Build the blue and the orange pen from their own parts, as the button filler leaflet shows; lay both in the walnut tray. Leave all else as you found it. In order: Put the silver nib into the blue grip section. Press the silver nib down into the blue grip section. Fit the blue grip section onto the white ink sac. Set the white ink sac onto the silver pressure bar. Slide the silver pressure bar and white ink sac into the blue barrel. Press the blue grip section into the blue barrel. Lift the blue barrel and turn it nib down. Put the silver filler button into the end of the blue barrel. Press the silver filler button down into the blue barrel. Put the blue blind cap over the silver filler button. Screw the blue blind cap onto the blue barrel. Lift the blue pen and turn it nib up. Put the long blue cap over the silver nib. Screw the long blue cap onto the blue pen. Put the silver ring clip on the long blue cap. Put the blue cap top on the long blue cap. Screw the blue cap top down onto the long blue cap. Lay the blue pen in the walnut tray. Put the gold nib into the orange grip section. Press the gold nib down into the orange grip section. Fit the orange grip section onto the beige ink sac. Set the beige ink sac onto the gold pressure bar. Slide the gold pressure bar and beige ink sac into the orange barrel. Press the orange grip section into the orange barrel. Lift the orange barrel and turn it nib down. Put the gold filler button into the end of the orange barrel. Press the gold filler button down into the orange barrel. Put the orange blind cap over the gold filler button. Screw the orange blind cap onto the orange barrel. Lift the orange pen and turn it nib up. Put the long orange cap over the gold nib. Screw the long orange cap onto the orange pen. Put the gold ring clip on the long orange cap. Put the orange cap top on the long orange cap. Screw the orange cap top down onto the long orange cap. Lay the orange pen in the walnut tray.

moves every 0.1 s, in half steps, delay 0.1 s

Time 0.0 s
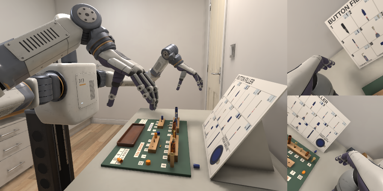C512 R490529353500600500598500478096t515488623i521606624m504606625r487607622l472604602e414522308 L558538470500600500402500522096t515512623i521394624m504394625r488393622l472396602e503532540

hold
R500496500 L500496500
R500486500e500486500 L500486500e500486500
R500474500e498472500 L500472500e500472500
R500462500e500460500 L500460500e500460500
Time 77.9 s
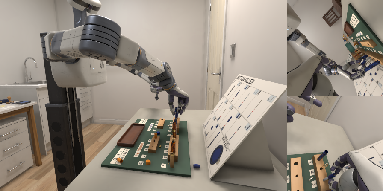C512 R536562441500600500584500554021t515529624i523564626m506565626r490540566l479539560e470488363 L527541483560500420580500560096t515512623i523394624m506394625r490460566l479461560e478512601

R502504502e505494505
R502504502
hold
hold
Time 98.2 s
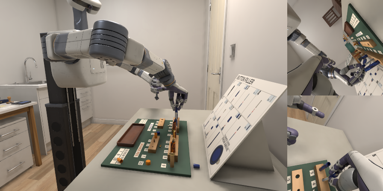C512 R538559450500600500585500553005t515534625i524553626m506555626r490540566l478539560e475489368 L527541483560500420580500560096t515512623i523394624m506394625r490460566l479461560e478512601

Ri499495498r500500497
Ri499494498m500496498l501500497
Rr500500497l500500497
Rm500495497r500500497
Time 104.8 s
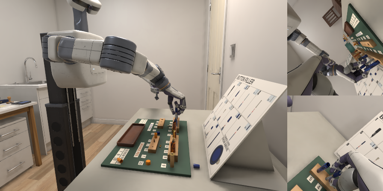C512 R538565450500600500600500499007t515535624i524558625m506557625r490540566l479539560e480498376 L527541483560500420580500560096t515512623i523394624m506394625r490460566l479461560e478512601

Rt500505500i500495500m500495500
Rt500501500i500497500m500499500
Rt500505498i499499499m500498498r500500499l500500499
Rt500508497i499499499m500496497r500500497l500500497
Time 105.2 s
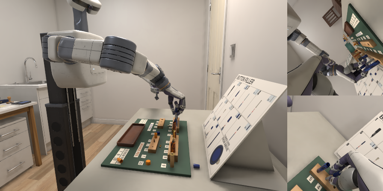C512 R538565450500600500600500499003t516536625i524553626m506555626r490540566l479539560e480498376 L527541483560500420580500560096t515512623i523394624m506394625r490460566l479461560e478512601

Rt500505498i499500499m500497498
Rr500500497
Rt499505498i499498499r500500497l501500498
Rl501500498
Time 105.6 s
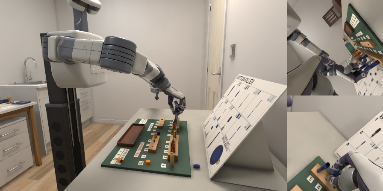C512 R538565450500600500600500499003t516537624i523554625m506555625r490540563l479539557e480498376 L527541483560500420580500560096t515512623i523394624m506394625r490460566l479461560e478512601

Rr500501498l500500498
hold
Rr500501498l500501498
R500496500
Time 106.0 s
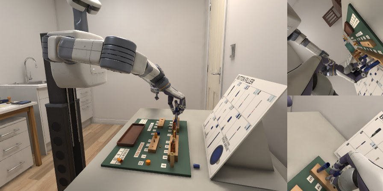C512 R538565450500600500600500499002t515537624i523554625m506555625r490541560l479539555e480498376 L527541483560500420580500560096t515512623i523394624m506394625r490460566l479461560e478512601

R500492500
R500480500e501480496
R500468500500496500500
R500454500500486500500
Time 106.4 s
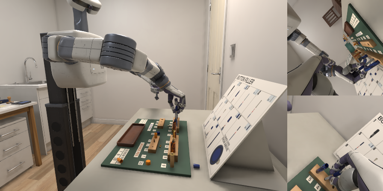C512 R538562450500600500600500499002t515537624i523554625m506555625r491541559l479540553e480496375 L527541483560500420580500560096t515512623i523394624m506394625r490460566l479461560e478512601

R500440502500468500500
R501430508500446500500
R503426519500426500500
R508434527502422500500i500499500m499496498r499501499l500501500e491454491
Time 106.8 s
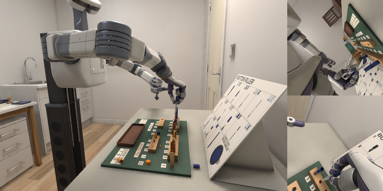C512 R538549451500600499596500529002t515538624i523554625m506555626r491541559l479540553e477489371 L527541483560500420580500560096t515512623i523394624m506394625r490460566l479461560e478512601

R509452536502432500500i500498500m499495498l500501499
R507472533502452500500t500507498i500498499
R504492525500474500500i500497499m500495498r500501498l500501498
R503502510500490500500t500506498m500496498
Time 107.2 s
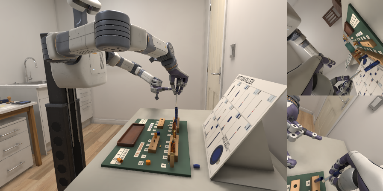C512 R539540458500600500575500566001t515538624i524554625m506554625r490542558l478541553e477482371 L527541483560500420580500560096t515512623i523394624m506394625r490460566l479461560e478512601

Rt499503499i499498499m500498499r500501500l501500500
Rr500500501
hold
Rt500504499
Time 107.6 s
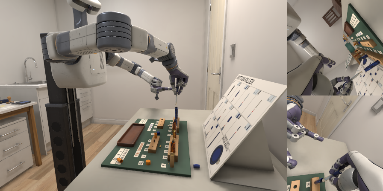C512 R539540459500600500574500568001t515538624i524554625m506553625r490542558l479541552e478483372 L527541483560500420580500560096t515512623i523394624m506394625r490460566l479461560e478512601

hold
R500502500502500498500
R498504500505500495500
R496504499507500493500
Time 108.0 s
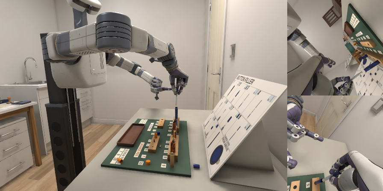C512 R539541459501600501574499568001t515538624i523554625m506554625r490542558l479541552e478483372 L527541483560500420580500560096t515512623i523394624m506394625r490460566l479461560e478512601

R496506499505500493500
R498506500503500496500
hold
hold
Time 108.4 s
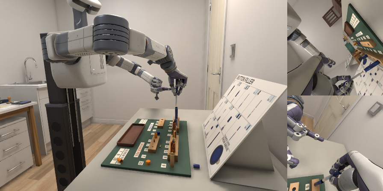C512 R539542459505600504574494567001t515538624i523554625m506554625r490542558l479541552e476485370 L527541483560500420580500560096t515512623i523394624m506394625r490460566l479461560e478512601

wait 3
R500502498
R500504498500500502500
R500508498
R500510500
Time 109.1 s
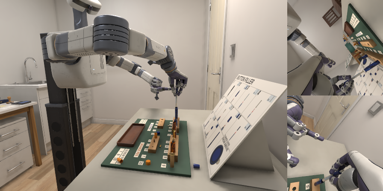C512 R539542459504600504574494567001t515538624i523554625m506553625r490542558l479541552e476485370 L527541483560500420580500560096t515512623i523394624m506394625r490460566l479461560e478512601

R500510500
R500508500
hold
hold
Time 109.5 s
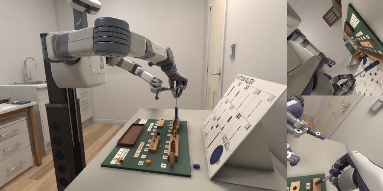C512 R539544459504600504574494567001t515538624i523554625m506553625r490542558l479541552e477486370 L527541483560500420580500560096t515512623i523394624m506394625r490460566l479461560e478512601

hold
R500508500
R500518500
R500532500e500512500
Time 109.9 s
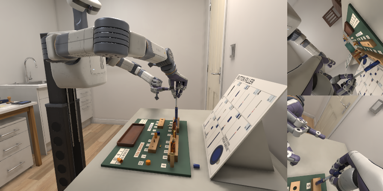C512 R539545459504600504574494567001t515538624i523554625m506553625r490542558l479541552e477487370 L527541483560500420580500560096t515512623i523394624m506394625r490460566l479461560e478512601

R500540500e500516500
R500542500e501522504
R500540500e501524504
R500534502e501518504
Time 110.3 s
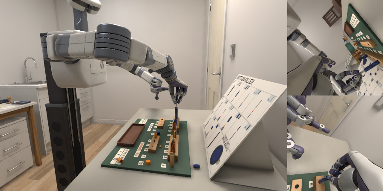C512 R539554459504600504574494568001t515538624i523554625m506554625r490542558l479541552e477491371 L527541483560500420580500560096t515512623i523394624m506394625r490460566l479461560e478511601

R500528500e502512502
R502512500
R500506500t500503500m500499500l500500501
Rt500501500i500499500m500500501l500500501
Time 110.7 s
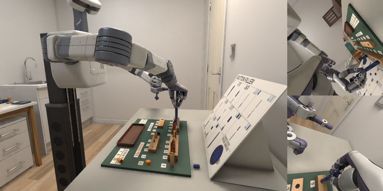C512 R539557459504600504574494567001t515538624i523554625m506553624r490542558l479541552e477493371 L527541483560500420580500560096t515512623i523394624m506394625r490460566l479461560e478512601

Rt500499500i500501500m500502501l500500499
Rt500497499i500504500m500505501l500500499
Rt500496500i500506500m500507501
Rt500491500i500510500m500514501r500498503l500500502
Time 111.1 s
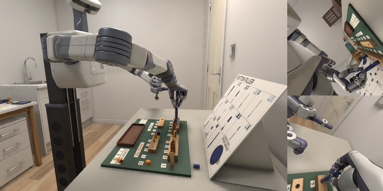C512 R539558459504600504574494567005t515535624i524557625m505554624r490542558l478541552e477493371 L527541483560500420580500560096t515512623i523394624m506394625r490460566l479461560e478512601

Rt500494500m501515501r500499505l501497503
Rt500496500m501514502l501498504
Ri500501500m501502500r500500504l500499502
Rm500497500r500500502l500500502
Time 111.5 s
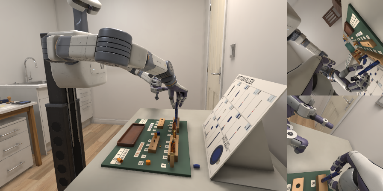C512 R539558459504600504574494567024t515529624i524565625m506570625r490541562l479539556e477493371 L527541483560500420580500560096t515512623i523394624m506394625r490460566l479461560e478512601

Rm500496500r500500502l500500502
R500498500500502500500r500500502l501499502
R500496500500504500500l500500502
R500490500497512504500r500499501
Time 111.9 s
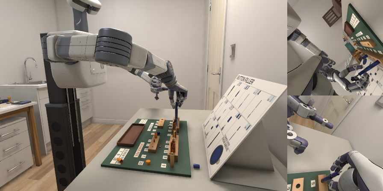C512 R539558459504600504574494567022t515528624i524565625m506566625r490541565l479539558e477493371 L527541483560500420580500560096t515512623i523394624m506394625r490460566l479461560e478512601

R500482500495522505500l500500501
R502482500495522505500
R502484500495518503500
R500490500498512502500
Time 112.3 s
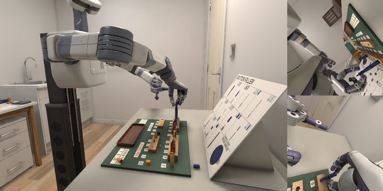C512 R539554459501600501583499555022t515528624i524565625m506566625r490540566l478539559e479491373 L527541483560500420580500560096t515512623i523394624m506394625r490460566l479461560e478512601

hold
R500500500
hold
hold
R502502502
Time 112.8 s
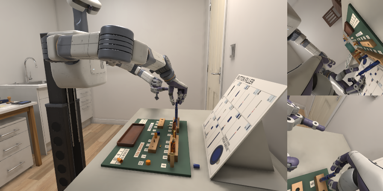C512 R539554459501600500585499553022t515528624i524565625m506566625r490540566l478539559e479491373 L527541483560500420580500560096t515512623i523394624m506394625r490460566l479461560e478512601

R501502504500500502500
R501502504
hold
R502500500
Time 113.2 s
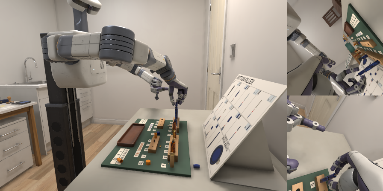C512 R539554459500600500585500553022t515528624i524565625m506566625r490540566l478539559e479491374 L527541483560500420580500560096t515512623i523394624m506394625r490460566l479461560e478512601

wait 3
Rt500505500i500496500m500495500
hold
Rm500495500
Rt500504500i500496500m500495500
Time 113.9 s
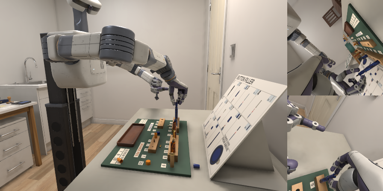C512 R540554459500600500585500553016t515532624i524562625m506562625r490540566l478539559e480491374 L527541483560500420580500560096t515512623i523394624m506394625r490460566l479461560e478512601

Rt500504500m500495500
Rt500504500i500496500m500495500
Rt500504500i500496500m500495500
Rt500499500i500496500m500500499
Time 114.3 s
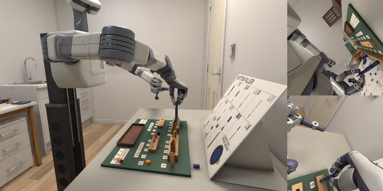C512 R540554459500600500585500553007t515536625i524558625m506557626r490540566l478539559e480491374 L527541483560500420580500560096t515512623i523394624m506394625r490460566l479461560e478512601

Ri500496500m500500499
Ri500495500
Rt500506499i500499500m500498500
Rt501512497i499498499m500495499r500501498l501501498
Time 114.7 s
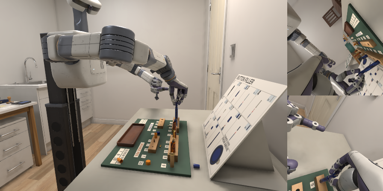C512 R540554459500600500585500553007t515534625i524554626m506557625r490540566l478539559e479491374 L527541483560500420580500560096t515512623i523394624m506394625r490460566l479461560e478512601

Rt501511497r500500497
Rt501510497i499496498m499495498r500500497l501501497
Rt501511497i499495498m499494497r500500497
Rt501511496i498494497r500500497l500500498
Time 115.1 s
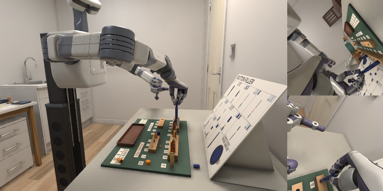C512 R540554459500600500585500553003t515537624i524555625m506556626r490540563l479540557e479491374 L527541483560500420580500560096t515512623i523394624m506394625r490460566l479461560e478512601

Rr500500497l500500498
Rr500500497l500500498
Rl500501498
R500504502r500501497l500501498
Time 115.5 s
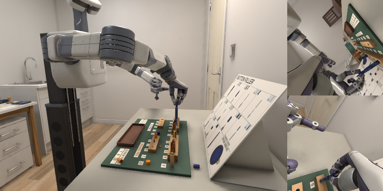C512 R540554459500600500585500553003t515537624i523555625m506555625r490540560l479540554e479491374 L527541483560500420580500560096t515512623i523394624m506394625r490460566l479461560e478512601

R500508502
R500514500
R500520500t501512496m500494497r499501499l500501499
R500526500t501514496i499494498
